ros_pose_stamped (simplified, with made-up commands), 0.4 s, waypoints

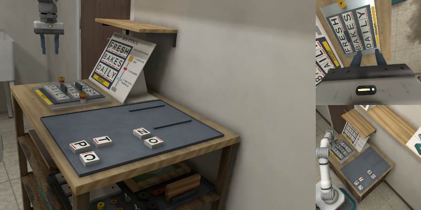R 467 454 201, 1 0 -100, -99 16 -1, 40. Base. Camera 72 -747 434, 61 71 -35, 78 -62 9
pose: {position: {x: 0.4674, y: 0.4536, z: 0.2012}, orientation: {x: -0.648, y: 0.761, z: -0.002, w: 0.005}}
gripper: {position: 0.0403}
base: {forward: 0.0000, left: 0.0000, turn_left: 0.000}

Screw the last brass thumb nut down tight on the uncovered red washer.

pose: {position: {x: 0.4636, y: 0.4489, z: 0.2052}, orientation: {x: -0.648, y: 0.762, z: -0.001, w: -0.001}}
base: {forward: -0.0003, left: 0.0000, turn_left: 0.000}
